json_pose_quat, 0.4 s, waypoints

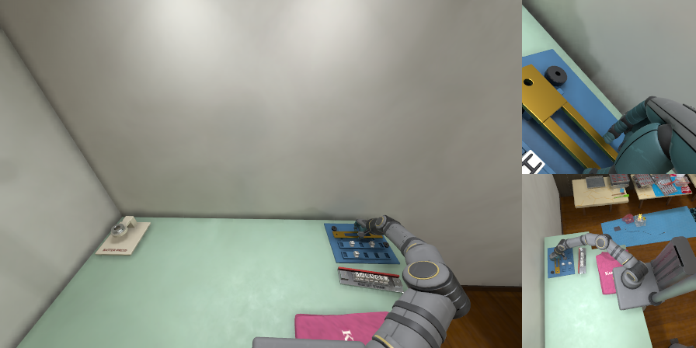R 597 -280 829, 0 0 -100, 100 3 0, 19, tips 13 16 104, 13 59 105, 6 36 61. Base. Camera 28 161 1577, 81 3 -58, 3 -100 0
{"arm": {"position": [0.597, -0.280, 0.829], "rotation": [0.000, -0.698, -0.716, 0.001], "gripper": 0.019, "thumb": [0.013, 0.016, 0.104], "index": [0.013, 0.059, 0.105], "middle": [0.006, 0.036, 0.061]}, "base": [0.000, 0.000, 0.000]}

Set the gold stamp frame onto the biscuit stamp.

{"arm": {"position": [0.562, -0.276, 0.880], "rotation": [0.000, -0.709, -0.705, 0.001], "gripper": 0.004, "thumb": [0.014, 0.032, 0.101], "index": [0.015, 0.043, 0.101], "middle": [0.006, 0.036, 0.057]}}
